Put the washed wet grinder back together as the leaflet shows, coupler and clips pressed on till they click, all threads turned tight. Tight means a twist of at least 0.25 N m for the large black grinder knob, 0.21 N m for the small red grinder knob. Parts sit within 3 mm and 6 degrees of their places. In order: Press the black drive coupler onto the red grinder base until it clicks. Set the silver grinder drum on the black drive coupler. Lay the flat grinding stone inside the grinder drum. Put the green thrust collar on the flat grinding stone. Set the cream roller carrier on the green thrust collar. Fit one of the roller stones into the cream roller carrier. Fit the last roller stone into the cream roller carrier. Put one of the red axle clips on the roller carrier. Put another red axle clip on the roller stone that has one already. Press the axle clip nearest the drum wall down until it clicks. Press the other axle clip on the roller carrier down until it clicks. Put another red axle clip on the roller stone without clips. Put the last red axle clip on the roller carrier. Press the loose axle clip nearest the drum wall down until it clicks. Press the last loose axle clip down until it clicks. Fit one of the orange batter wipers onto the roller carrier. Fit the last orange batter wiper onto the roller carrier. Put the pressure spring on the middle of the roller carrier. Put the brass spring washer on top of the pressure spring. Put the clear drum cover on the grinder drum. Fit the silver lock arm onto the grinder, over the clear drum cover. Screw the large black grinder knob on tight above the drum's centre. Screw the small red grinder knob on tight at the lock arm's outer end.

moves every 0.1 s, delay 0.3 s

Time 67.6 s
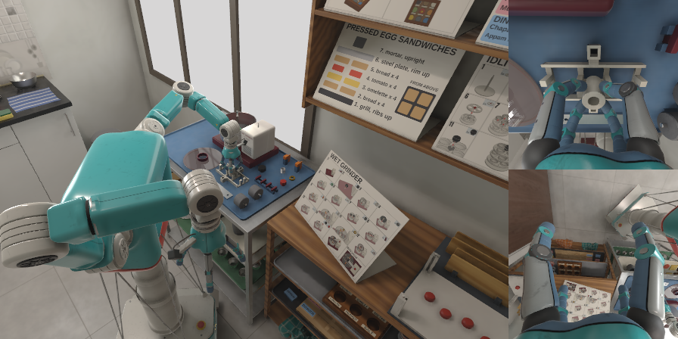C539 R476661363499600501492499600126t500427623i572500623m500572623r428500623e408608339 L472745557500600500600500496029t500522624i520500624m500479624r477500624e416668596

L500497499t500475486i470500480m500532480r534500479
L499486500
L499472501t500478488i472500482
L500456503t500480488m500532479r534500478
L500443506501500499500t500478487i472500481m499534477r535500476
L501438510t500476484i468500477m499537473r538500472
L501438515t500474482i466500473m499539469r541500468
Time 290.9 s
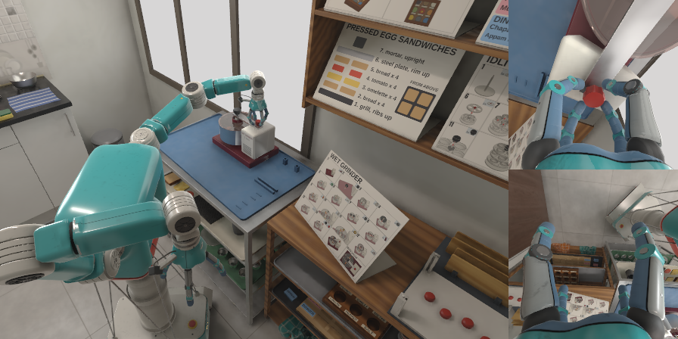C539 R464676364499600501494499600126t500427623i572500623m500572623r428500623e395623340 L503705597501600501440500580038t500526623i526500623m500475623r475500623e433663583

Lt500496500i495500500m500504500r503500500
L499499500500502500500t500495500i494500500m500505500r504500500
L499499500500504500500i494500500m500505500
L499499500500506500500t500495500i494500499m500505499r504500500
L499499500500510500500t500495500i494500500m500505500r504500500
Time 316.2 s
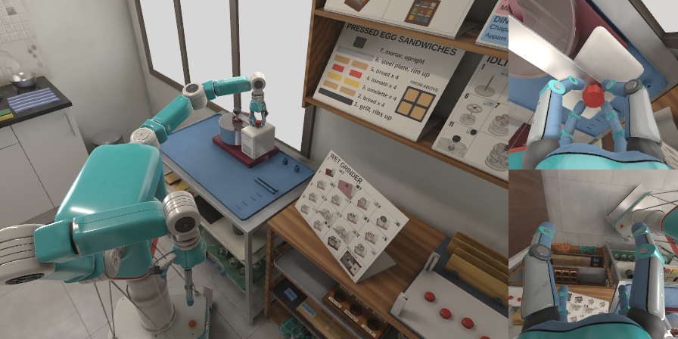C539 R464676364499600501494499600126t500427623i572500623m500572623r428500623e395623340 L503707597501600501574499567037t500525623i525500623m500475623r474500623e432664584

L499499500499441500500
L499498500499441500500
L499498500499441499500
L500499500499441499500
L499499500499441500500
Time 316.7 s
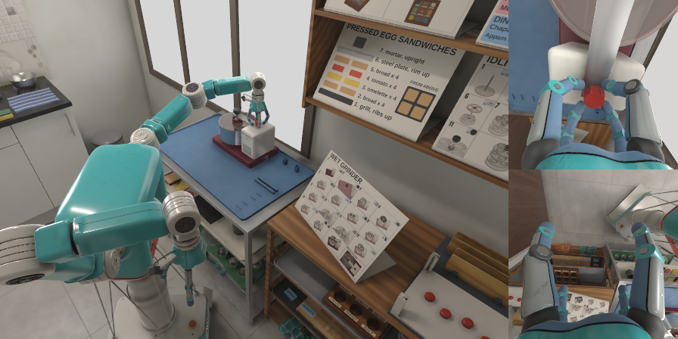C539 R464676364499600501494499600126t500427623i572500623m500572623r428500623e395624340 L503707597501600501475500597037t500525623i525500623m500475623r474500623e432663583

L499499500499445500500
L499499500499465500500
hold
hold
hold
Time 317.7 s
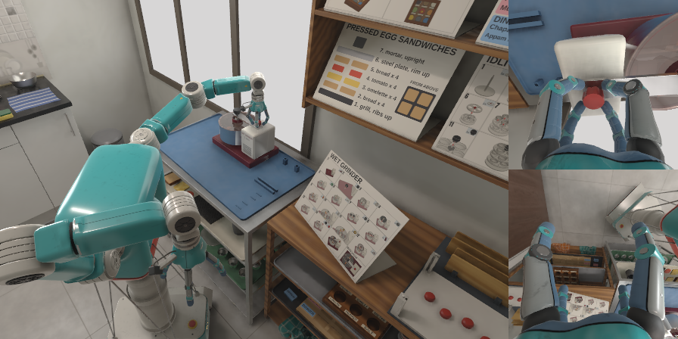C539 R464676364499600501494499600126t500427623i572500623m500572623r428500623e395623340 L503707597501600501401501514036t500524623i525500623m500475623r475500623e432662583

L499499500501546500500t500496500i495500500m500504500r499500500
L499499500501555500500t500501500i499500499m500500501r502500499
L500499500501557500500t500489495i484500492m500516493r519500491e500498499
L500499500501557500500t500480489i472500482m500528483r531500482
L500498499501557500500t500479488i471500481m500529481r532500480
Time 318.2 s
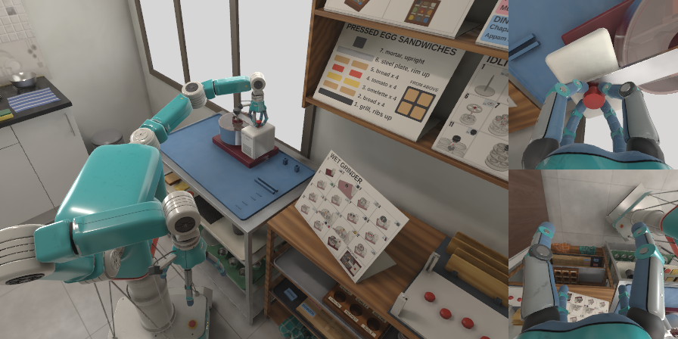C539 R464676364499600501494499600126t500427623i572500623m500572623r428500623e395623340 L503707597501600500421501562026t500519623i518500624m500480623r478500624e432663583

L500498499501557500500r530500481
L500498499501557500500t500477485i469500477m500530478r533500477
L500498499501557499500t500475483i466500473m500533475r536500473
L500498498501557499500t500473481i463500470m500536471r539500469
L500497498501557500500
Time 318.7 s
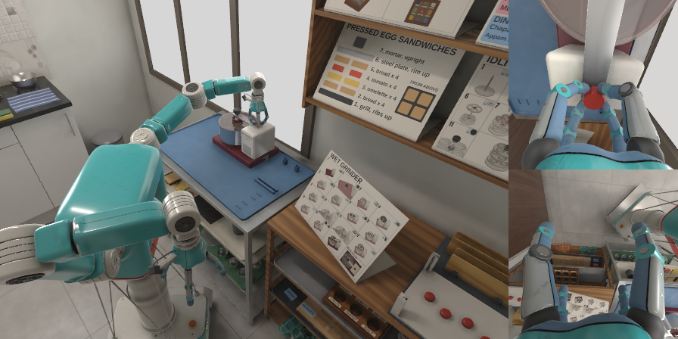C539 R464676364499600501494499600126t500427623i572500623m500572623r428500623e395624340 L503707598501600501504499600022t500518623i517500622m500482622r481500623e432663583

L500497498501557500500
L499497498501557500500
L499497498501558500500
L499498498501558500500
L499498498501558500500
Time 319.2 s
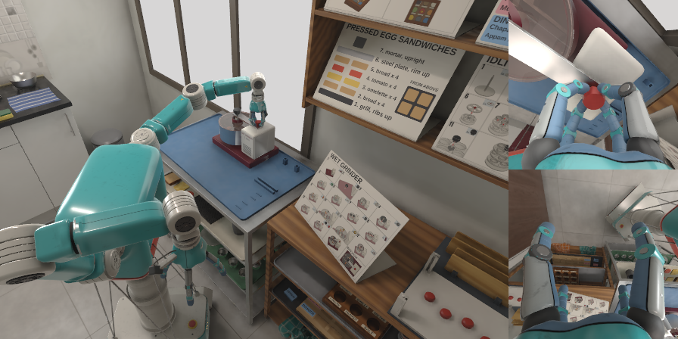C539 R464676364499600501494499600126t500427623i572500623m500572623r428500623e395624340 L503707598501600501588499547022t500517622i516500622m500482622r481500622e432665584

L498497498501558500500
L498497498501554500500e499497500
L498498498500534500500
L498497498500513500500
hold
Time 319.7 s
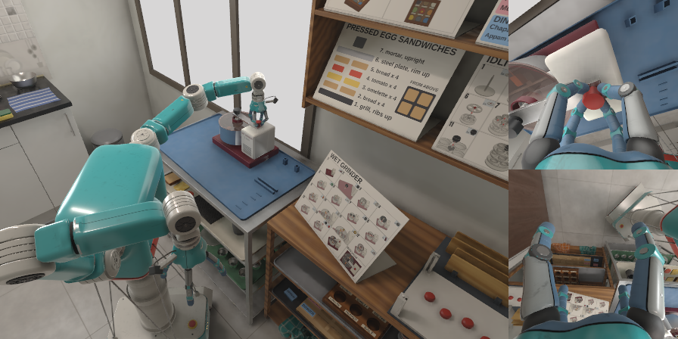C539 R464676364499600501494499600126t500427623i572500623m500572623r428500623e395624340 L504707598501600501578499438022t500517622i517500622m500482622r481500622e433665584

hold
L498498498501524500500
L498498498501545500500
L498497499500535500500
hold
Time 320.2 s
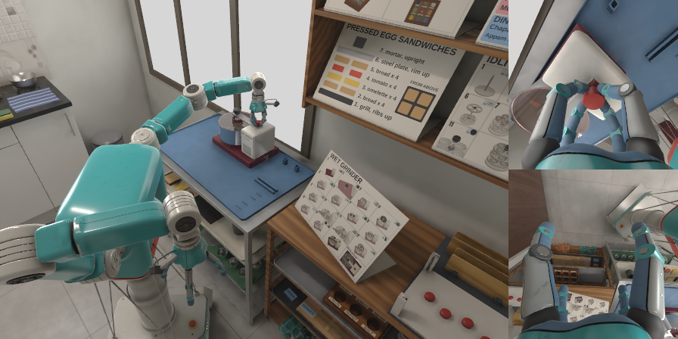C539 R464676364499600501494499600126t500427623i572500623m500572623r428500623e395624340 L504707598501600500561500421022t500517622i517500622m500482622r482500622e433665584

hold
hold
L497498499501513500500
L497498499501524500500
L498497499500518500500r538501470
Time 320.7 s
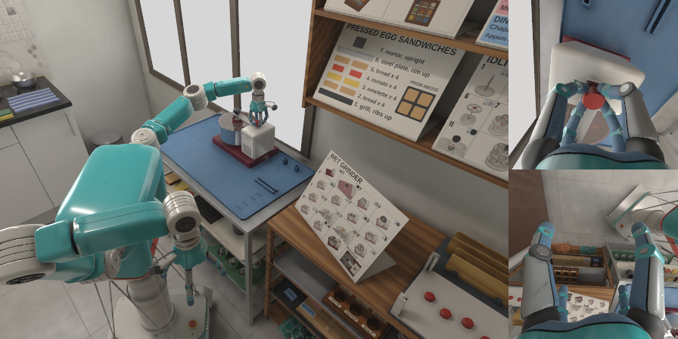C539 R464676364499600501494499600126t500427623i572500623m500572623r428500623e395624340 L504707598501600500526500404022t500517622i517500622m500482622r481500622e433666584

L498497499500507500500
hold
hold
L497498499500524500500
L497498499500545500500
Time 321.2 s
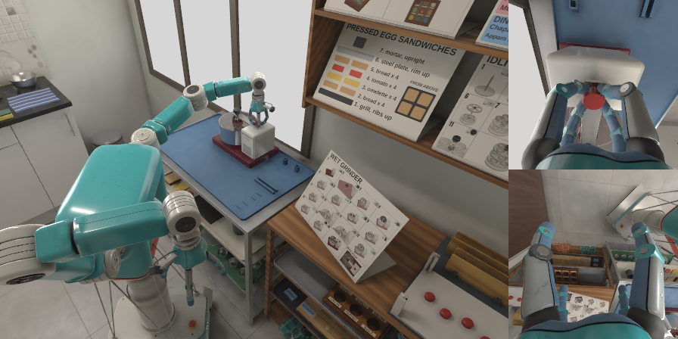C539 R464676364499600501494499600126t500427623i572500623m500572623r428500623e395624340 L504707598501600501504501400022t500517622i517500622m500482622r481500622e433666584

L498497499501535500500
hold
L498498500500503499500
hold
hold
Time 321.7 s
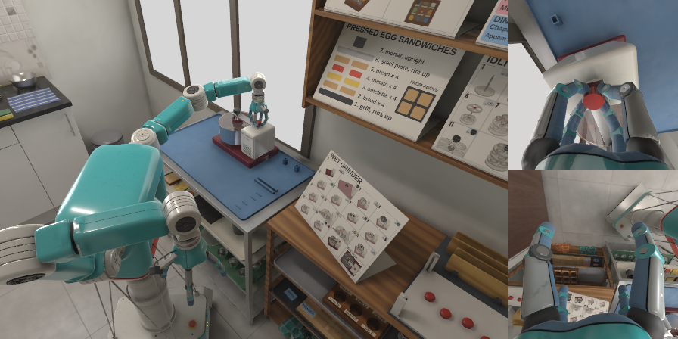C539 R464676364499600501494499600126t500427623i572500623m500572623r428500623e395624340 L504707597501600501463501407022t500517622i517500622m500482622r481500622e433666584

L498497500500513500500
L498497500500524500500
L498498499501518500500
L498498499501508500500
hold
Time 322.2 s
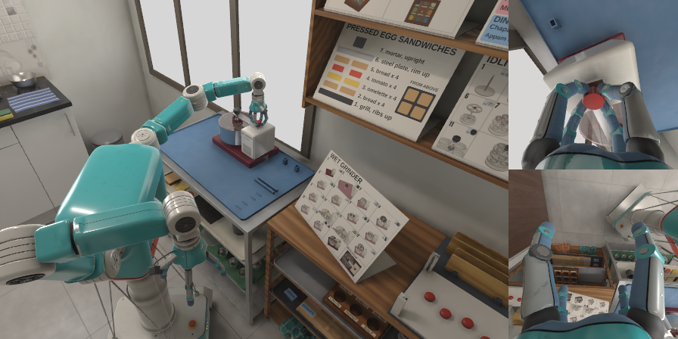C539 R464676364499600501494499600126t500427623i572500623m500572623r428500623e395624340 L504707597501600500451501413022t500517622i517500622m500482622r481500622e433666584

hold
Lt500485492i478500487m500522488r522500488
Lt500501500i499500500m500501500r501500500
Lt500501500i501500500m500499500r499500500
Lt500502500i502500500m500498500r498500500
Lt500503500i502500499m500498499r497500500
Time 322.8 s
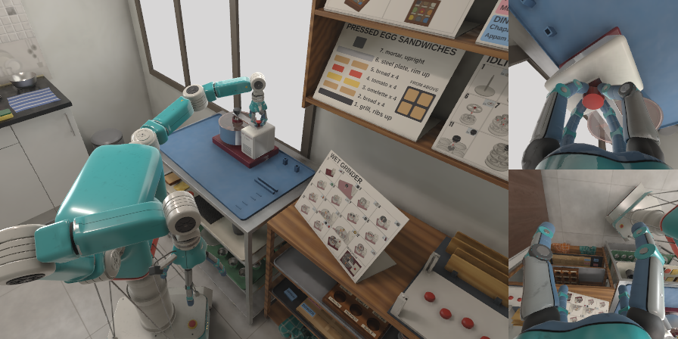C539 R464676364499600501494499600126t500427623i572500623m500572623r428500623e395624340 L504707597501600501444501417024t500518622i518500623m500481623r481500623e433666584

Lt500505500i505500499m500497499r496500500
Lm500497500r495500500
Lt500503500m500497500r497500500
Lm500499500
hold
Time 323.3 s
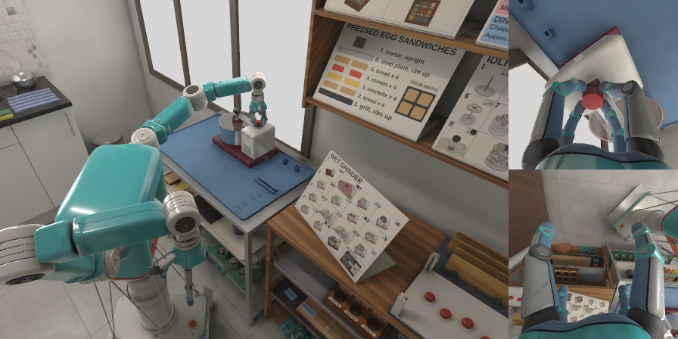C539 R464676364499600501494499600126t500427623i572500623m500572623r428500623e395624340 L503707597501600501442501419032t500522622i522500623m500476623r478500623e433666584

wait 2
L499493500
L499484500
L499476500
L499471500
L500469500
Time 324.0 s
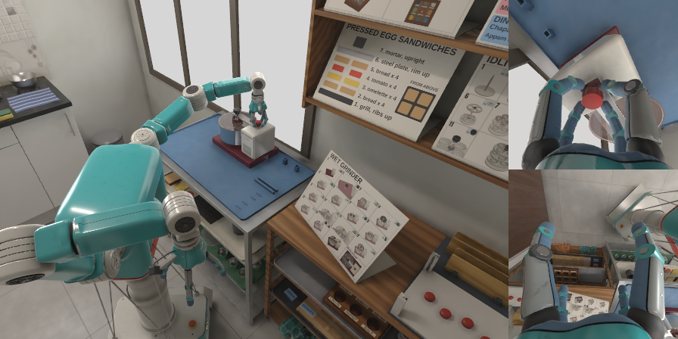C539 R464676364499600501494499600126t500427623i572500623m500572623r428500623e395624340 L503705597501600501441501419037t500525622i526500623m500474623r475500623e433665583

L500470500500500501500
L499477500
hold
L499497500
hold
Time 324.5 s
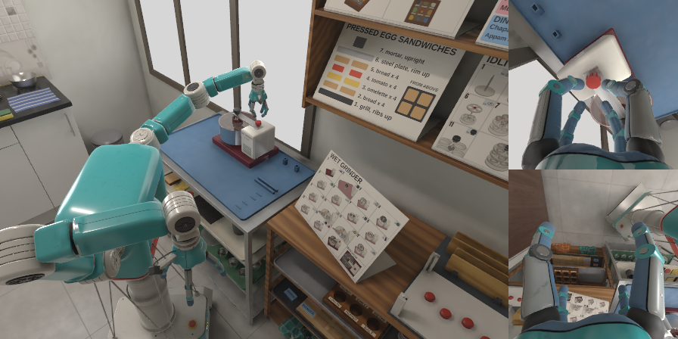C539 R464676364500600501494499600126t500427623i572500623m500572623r428500623e395624340 L503692597501600500441501419037t500525622i526500623m500474623r475500623e437661579

hold
L499498500
hold
L499498501
hold
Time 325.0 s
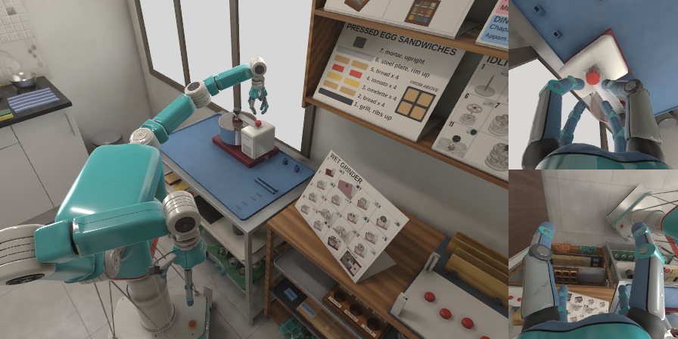C539 R464676364499600501494499600126t500427623i572500623m500572623r428500623e395624340 L503689597500600500441500419037t500525622i526500623m500474623r475500623e437659578

hold
hold
hold
hold
hold
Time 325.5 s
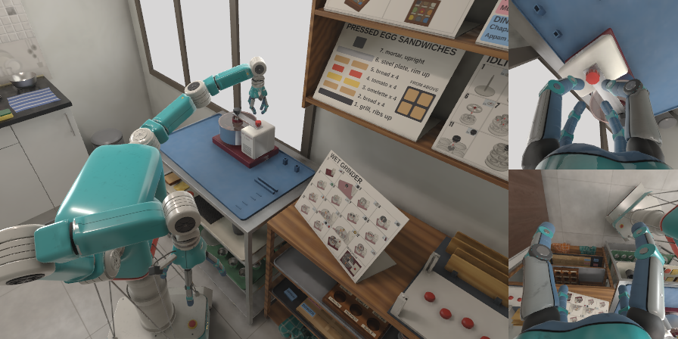C539 R464676364499600501494499600126t500427623i572500623m500572623r428500623e395624340 L503689597500600500441501419037t500525622i526500623m500474623r475500623e437659578

hold
hold
hold
hold
hold
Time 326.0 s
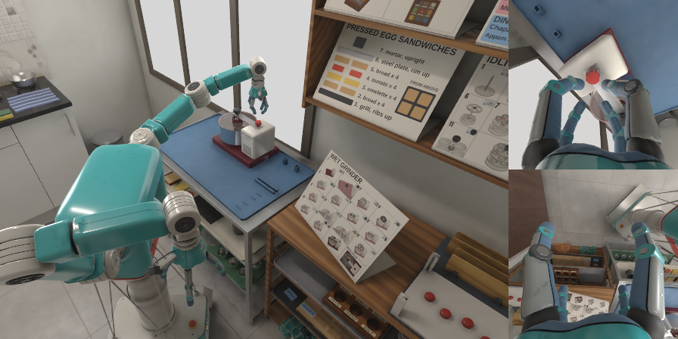C539 R464676364499600501494499600126t500427623i572500623m500572623r428500623e395624340 L503689597500600500441501419037t500525622i526500623m500474623r475500623e437659578

done
